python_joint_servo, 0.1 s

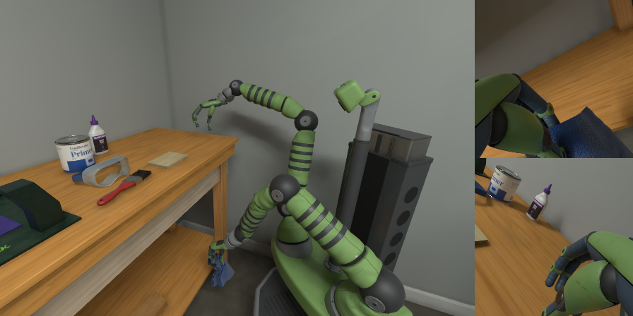R joints 43 -23 1 84 15 59 -36, 371 -590 1050, 28 -8 -96, 92 -27 29, 50, tips 15 8 146, 23 73 144, 6 73 144. L joints -63 67 -4 104 -119 27 140, 400 -318 417, 8 -5 -100, -83 54 -9, 13, tips 14 -12 147, 23 -40 143, 6 -40 143. Torso joints 86. Camera 639 517 1324, -35 -86 -37, -93 38 1
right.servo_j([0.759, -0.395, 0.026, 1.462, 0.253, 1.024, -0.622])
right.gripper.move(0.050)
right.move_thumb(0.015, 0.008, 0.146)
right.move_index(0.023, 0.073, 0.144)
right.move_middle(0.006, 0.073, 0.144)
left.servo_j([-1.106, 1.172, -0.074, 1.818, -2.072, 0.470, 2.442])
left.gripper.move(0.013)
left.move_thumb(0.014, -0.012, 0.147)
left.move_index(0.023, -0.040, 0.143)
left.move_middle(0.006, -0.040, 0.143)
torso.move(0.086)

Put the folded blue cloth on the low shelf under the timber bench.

right.servo_j([0.759, -0.395, 0.026, 1.458, 0.253, 1.026, -0.621])
right.move_middle(0.006, 0.072, 0.144)
left.servo_j([-1.087, 1.244, -0.056, 1.761, -2.115, 0.486, 2.470])
left.gripper.move(0.000)
left.move_thumb(0.015, -0.022, 0.148)
left.move_index(0.020, -0.033, 0.140)
left.move_middle(0.006, -0.037, 0.141)
torso.move(0.085)
